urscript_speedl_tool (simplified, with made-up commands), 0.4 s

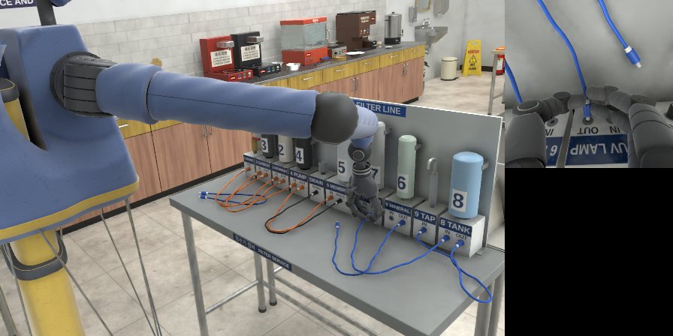R 334 747 1368, 11 99 10, -56 -2 83, 2, tips 0 -16 159, 15 5 160, -15 13 161. Camera 788, -3 36 93, 100 8 0

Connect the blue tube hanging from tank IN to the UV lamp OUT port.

speedl(in_tool([-0.006, 0.002, -0.001, 0.02, -0.01, 0.02]), a=5)
rq_move(255)
set_thumb([0.000, 0.000, 0.000])
set_index([0.000, 0.000, 0.000])
set_middle([0.000, 0.000, 0.000])
